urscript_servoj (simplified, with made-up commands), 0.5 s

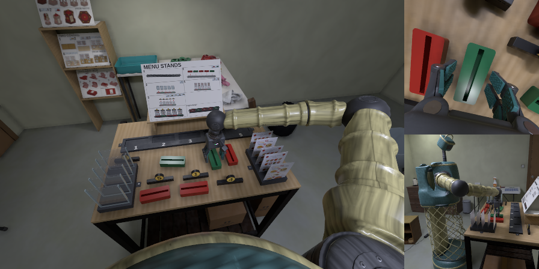R joints 88 59 75 119 81 76 -113, 623 -260 2, -1 0 -100, 10 99 0, 72. Torso joints 692. Base. Head -19 44. Camera 128 -28 679, 68 -23 -69, -32 -95 0
servoj([1.5329, 1.0293, 1.3171, 2.0730, 1.4215, 1.3330, -1.9768])
rq_move(92)
set_torso([0.692])
set_base([0.000, 0.000, 0.0000])
set_head([-0.3301, 0.7674])

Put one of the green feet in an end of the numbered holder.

servoj([1.5332, 1.0293, 1.3167, 2.0723, 1.4224, 1.3320, -1.9778])
rq_move(174)
